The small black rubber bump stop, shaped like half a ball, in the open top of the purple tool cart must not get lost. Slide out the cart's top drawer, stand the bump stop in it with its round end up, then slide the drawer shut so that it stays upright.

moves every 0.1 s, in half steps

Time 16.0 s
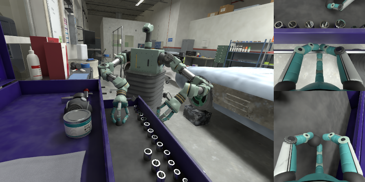C519 R485602409502563422414461467032t500473646i516509644m478514646e443552510 L542600414431569478441464573007t500510646i509496644m486493647e631567477

Rt500497500i503502500m497501500
R499496504t500496500i504502500m496501500
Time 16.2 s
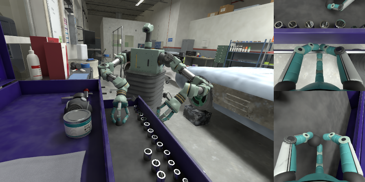C519 R485602409502563422414461467035t500471646i517510644m476515646e443552510 L542600414431569478441464573007t500510646i509496644m486493647e631567477

R499494504t500491500i511506501m491504500
R500486506t500491500i512507502
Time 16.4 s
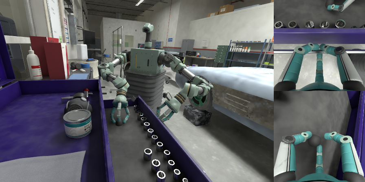C519 R485602409502563422414461467046t500466646i523513644m472516646e443552510 L542600414431569478441464573007t500510646i509496644m486493647e631567477

R500478508t500495500i511506502
R500464516m498501501
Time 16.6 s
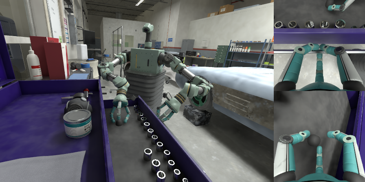C519 R485601409502563422414461466056t500462646i529517646m469518646e442551510 L542600414431569478441464573007t500510646i509496644m486493647e631567477

R498446529
R498426547t500492501i510506501m492505501
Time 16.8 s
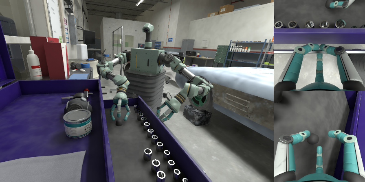C519 R485597411502563422414461467058t500462646i531518646m468519647e441549511 L542600414431569478441464573007t500510646i509496644m486493647e631567477

R499406566502500501500t500489501i511506501m490506500
R499398587506500500500t500491500
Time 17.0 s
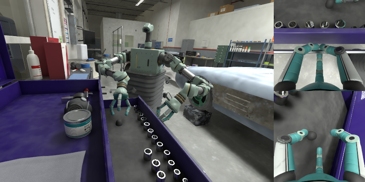C519 R485590416502563422414461466074t500454647i539522647m461523647e437545512 L542600414431569478441464573007t500510646i509496644m486493647e631567477

R500396601508500500500e441420526
R498400613510500501500m498501500e445418529
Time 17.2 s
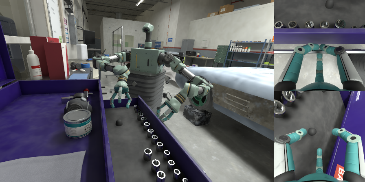C519 R485582424502565424414462466079t500452646i541523647m459524647e432538514 L542600414431569478441464573007t500510646i509496644m486493647e631567477

R497404617510500501500e448420532
R497414611512500501500 Le494506498
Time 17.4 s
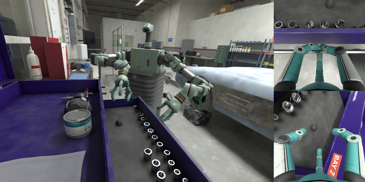C519 R485576430502566425414462465080t500452646i541523647m458524647e427532516 L542600414431569478441464573007t500510646i509496644m486493647e631567477

R498426599510500501500
R499442581508500500500
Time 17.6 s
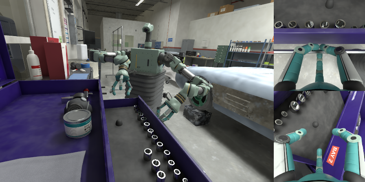C519 R484569440501569427414463464080t500452646i541524647m458524647e424526519 L542600414431569478441464573007t500510646i509496644m486493647e631568477

R499458558506500500500
R498472537
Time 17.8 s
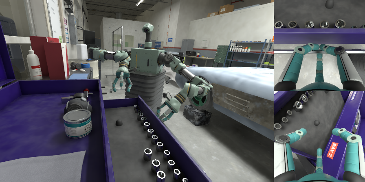C519 R484566445501570428414464463080t500452646i541524647m458524647e422522520 L542600414431569478441464573007t500510646i509496644m486493647e631568477

R499484520
hold
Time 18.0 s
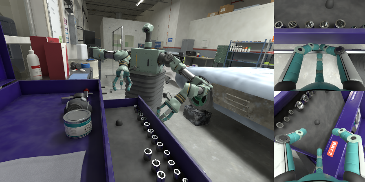C519 R484565446502570429414464463080t500452646i541524647m458524647e422520521 L542600414431569478441464573007t500510646i509496644m486493647e631568477

hold
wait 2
L498494501t500498499i499499500m506503497
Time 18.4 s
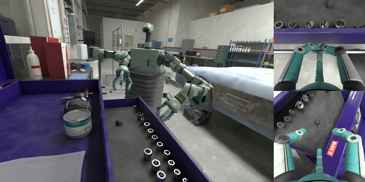C519 R484565446501570429414464463080t500452646i541524647m458524647e422520521 L542600414431569478441464573007t500510646i509496644m486493647e631568477

L490494497t500502500i502498501m503501498
L475494493t500507501i506495502m500499500
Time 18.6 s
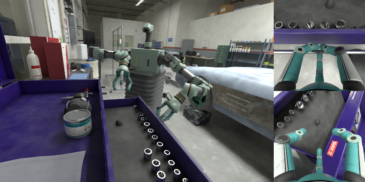C519 R484565446501570429414464463080t500452646i541524647m458524647e422520521 L541600414431569478441464573009t500510645i509495645m485493647e630568477

L458496489t500508501m499498500
L436496485t500507501i506496502m498498500
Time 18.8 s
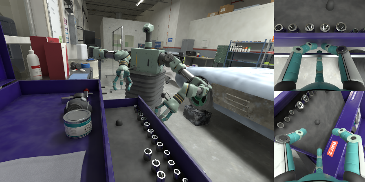C519 R484565446501570429414464463080t500452646i541524647m458524647e422520521 L539600412431569478441464573015t500514645i513492646m485491647e628569476

L418496480t500505501i504497501m498498500
L399496475t500507502i505498501
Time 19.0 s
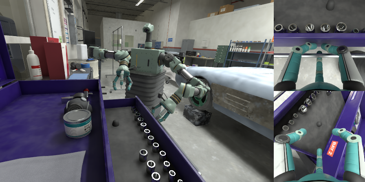C519 R485565446501570429414464463080t500452646i541524647m458524647e421520521 L535600411431569478441464573017t500514645i514491646m484491647e624570473

R498498501 L388496472t500509502i506497501m498499500
R499498502 L382496470500500500500t500510503i506498501
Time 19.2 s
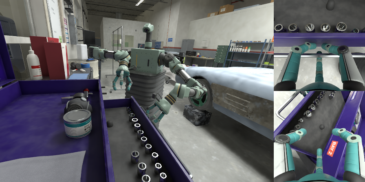C519 R484565446501570429414464463080t500452646i541524647m458524647e421520521 L525600408431569478441464573021t500516645i516490646m483490647e617571469

L379496471t500512503i507497501m498499500
L379496471t500511503i507498501
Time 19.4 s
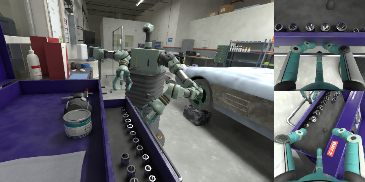C519 R484565446501570429414464463080t500452646i541524647m458524647e421520521 L516600405431570479441464572026t500520646i518489646m482489647e609572466

L379496471t500512503i507498501m498499500
R499498504 L379496471
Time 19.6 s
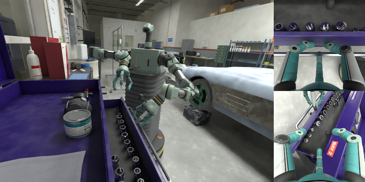C519 R484565446501570429414464463080t500452646i541524647m458524647e422520521 L507600402431570479441464572031t500523646i521488646m481489647e600572463

L381496472t500510502i505499501m498499500
L385496473500502500500t500509502
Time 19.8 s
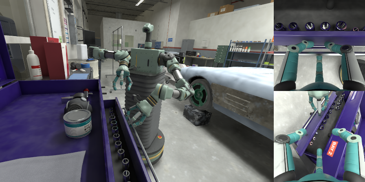C519 R484565446501570429414464463080t500452646i541524647m458524647e422520521 L498600400431570479441464572034t500525646i523487647m480488647e591572460

L391496475t500509502m498499500e376486483
L400496479
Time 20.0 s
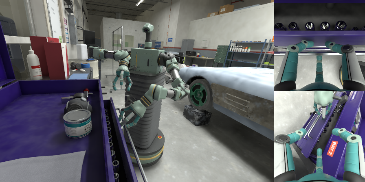C519 R484565446501570429414464463080t500452646i541524647m458524647e422520521 L490600397431570480442464573037t500527647i524487647m479488647e583570458

L412496482t500508501i503499500
L427496486t500507501i502499500
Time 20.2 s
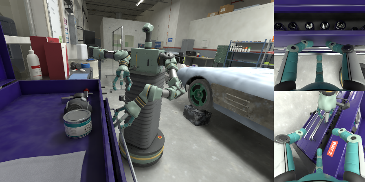C519 R484565446501570429414464463080t500452646i541524647m458524647e422520521 L485600396431570480442464573038t500528647i524487647m478488647e575569457

L442496491t500507501i502499500m498499500
L458496495t500505501i500499500
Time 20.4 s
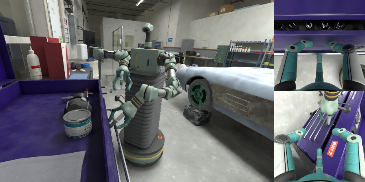C519 R484565446501570429414464463080t500452646i541524647m458524647e422520521 L479600394431570480442464573041t500530647i526486647m477487647e569568457

L469496498t500504501i498500500
R499496504 Lt500499500i495502499m503502499
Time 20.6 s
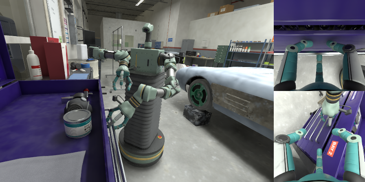C519 R484565446501570429414464463080t500452646i541524647m458524647e422520521 L477600394431570480442464573042t500532647i525486647m477487647e566567457

L491496502t500496499i494503498m506503498
L505492503i497502498m503502498
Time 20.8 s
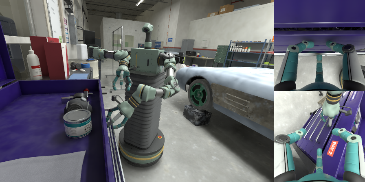C519 R484565446501570429414464463080t500452646i541524647m458524647e422520521 L476600394431570480442464573035t500529646i521488646m480489646e565566457

L514482508t500500499i503498500m496498500
L532466513t500512500i514492501m485491501
